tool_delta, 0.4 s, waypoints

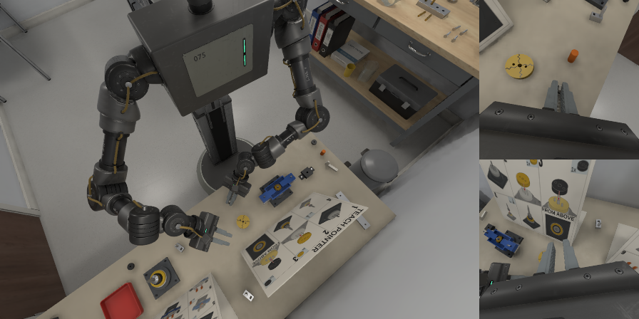R -79 789 44, 67 71 -21, -30 0 -95, 17. L -85 956 207, -35 73 -58, -86 0 52, 8. Base. Camera 1837, -4 92 39, 100 4 0

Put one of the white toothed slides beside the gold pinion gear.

R500500500 L494398389480501521493 B500500500
